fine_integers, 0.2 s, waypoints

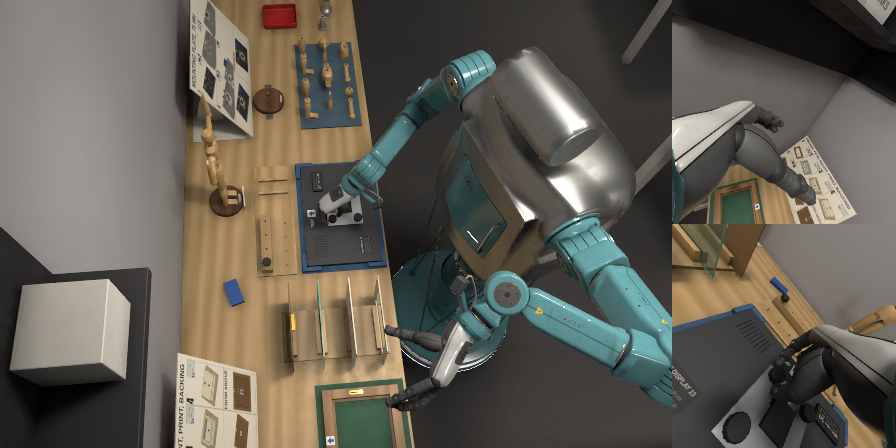R 382 -241 55, -1 0 -100, 100 -9 -1, 16, tips 9 25 124, 22 67 126, 7 45 69. L 510 310 608, 79 -37 -49, -37 -92 11, 96, tips 15 12 123, 21 -106 124, 4 -106 125. Base. Camera 705 472 1591, -19 -40 -90, -92 38 3
38235,-24068,5489,-23179,-21150,82,1553,915,2512,12436,2247,6667,12584,689,4465,6937,51010,30978,60839,24639,-3911,13972,9600,1516,1196,12310,2120,-10563,12425,408,-10617,12530,0,0,0

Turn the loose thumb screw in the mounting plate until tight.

38247,-24098,5490,-23188,-21154,88,490,-85,3312,12436,3047,5967,12584,688,4461,6869,51000,30965,60847,24656,-3895,13946,9600,1516,1196,12310,2120,-10563,12425,408,-10617,12530,1,8,2
